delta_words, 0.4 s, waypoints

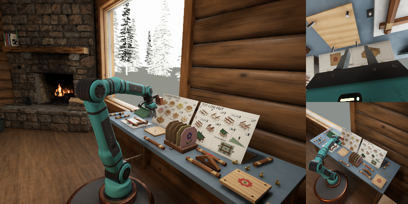R 15 421 1400, 28 94 20, -58 0 81, 44. Base. Camera 540, 1 21 98, 100 -3 0

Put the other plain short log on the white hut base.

R right 137 up 43 near 105 cw 2 tipleft 2 B500500500
